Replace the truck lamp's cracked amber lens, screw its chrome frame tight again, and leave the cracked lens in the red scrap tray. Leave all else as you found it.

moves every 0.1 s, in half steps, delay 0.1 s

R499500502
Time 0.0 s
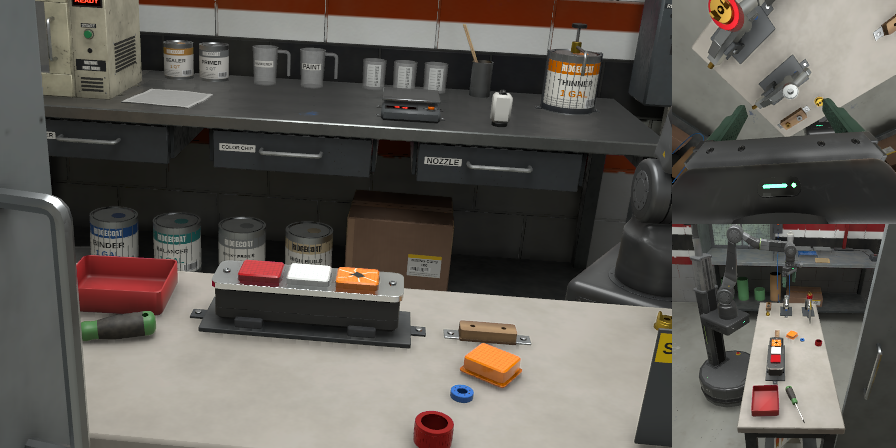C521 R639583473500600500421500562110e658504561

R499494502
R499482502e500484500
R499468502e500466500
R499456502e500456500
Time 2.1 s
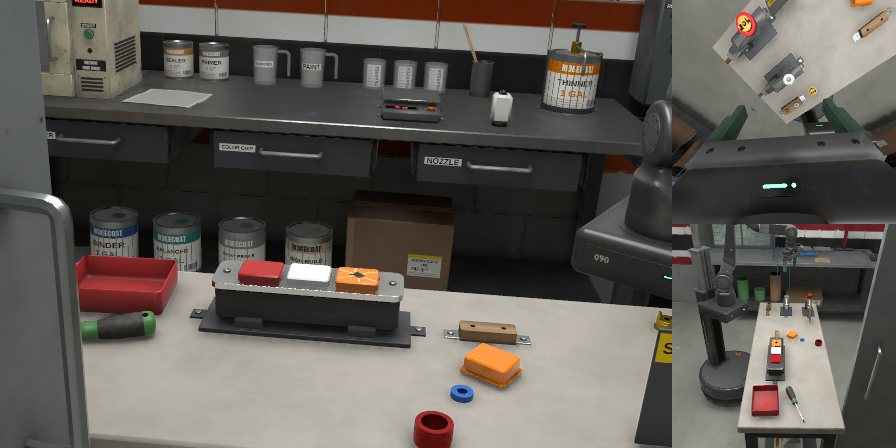C521 R639556473500600500421500562110e658477561

B512479500
B516471500
B520463500
B523457500
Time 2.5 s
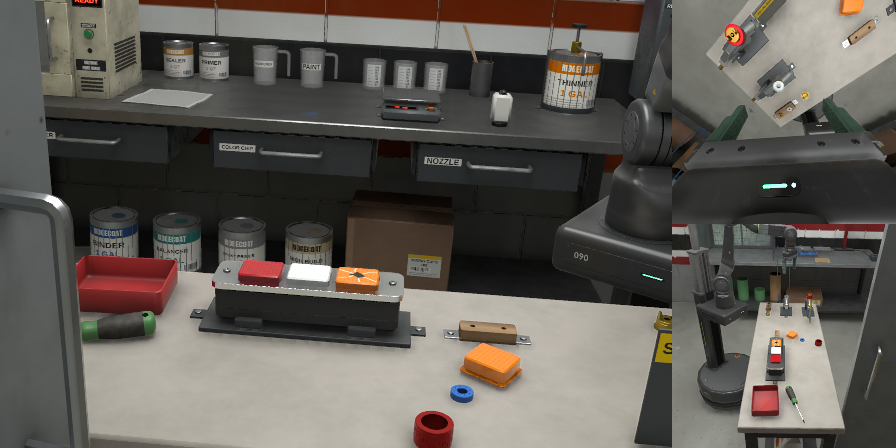C521 R628556475500600500421500562110e649477563

B526452500
B529447500
B531444500
B532442500
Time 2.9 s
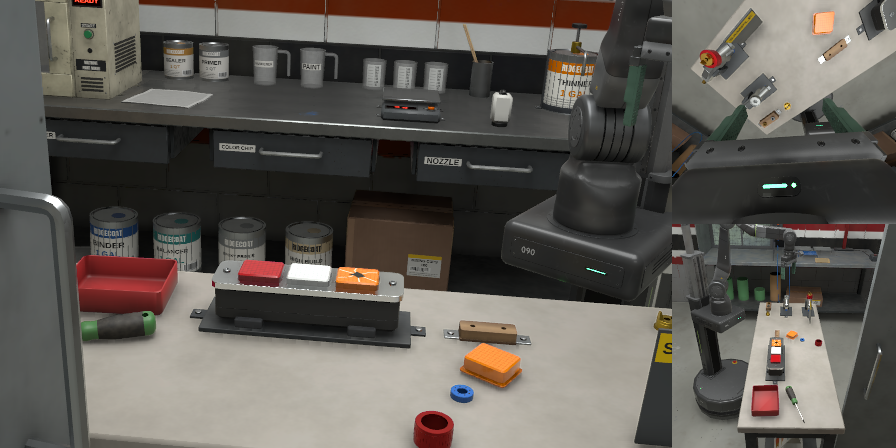C521 R603556479500600500421500562110e626477566

B533440500
B533440500
B531442500
B530446500
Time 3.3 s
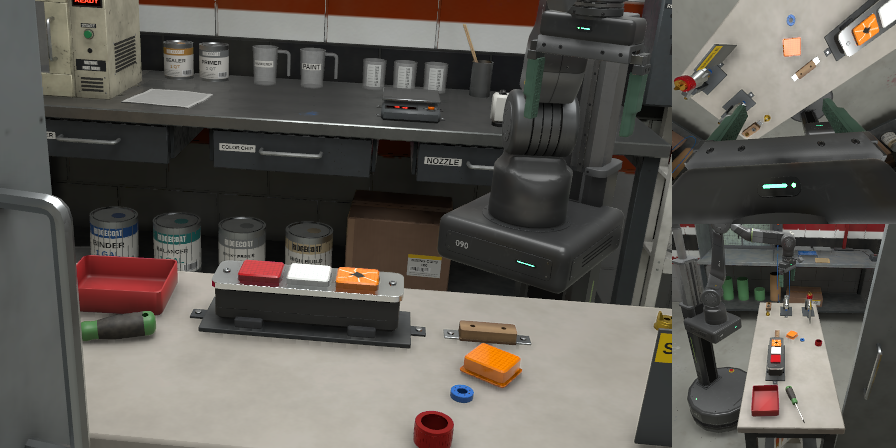C521 R573556483500600500421500562110e596477571

B528450500
B525454500
B521460500
B518467500
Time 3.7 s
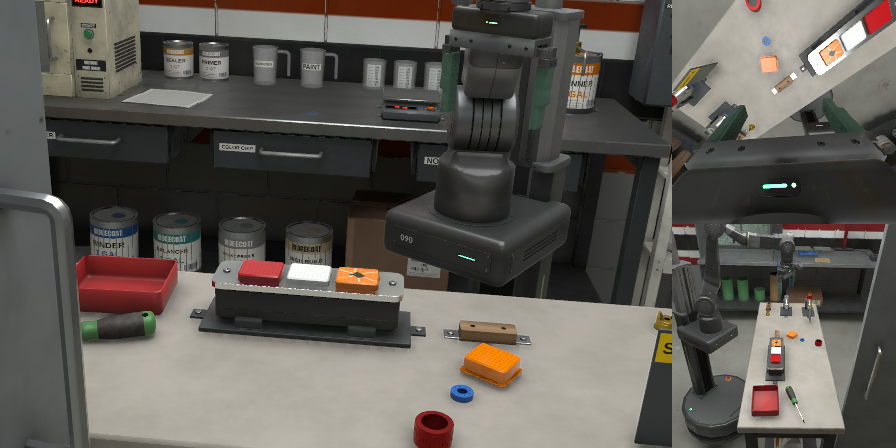C521 R549556487500600500421500562110e571477575

B514475500
B510483500
B505492500
hold
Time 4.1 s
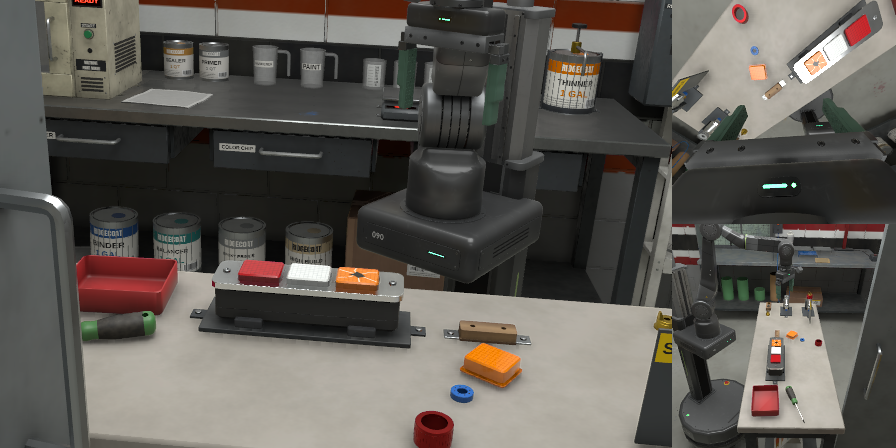C521 R537556489500600500421500562110e558477577

hold
hold
hold
R497500503500498500460
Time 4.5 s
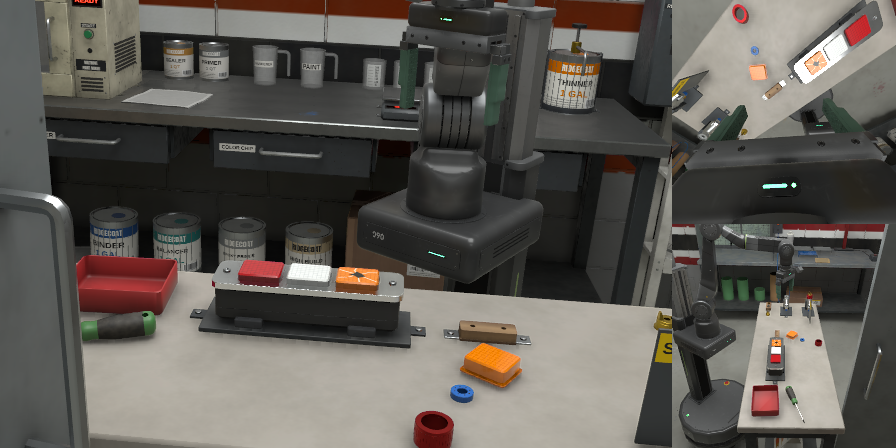C521 R538556489500600500421500561110e557477577

R486508504503488497460
R472518503506478496460
R450530505513462494500
R432540508517446493467
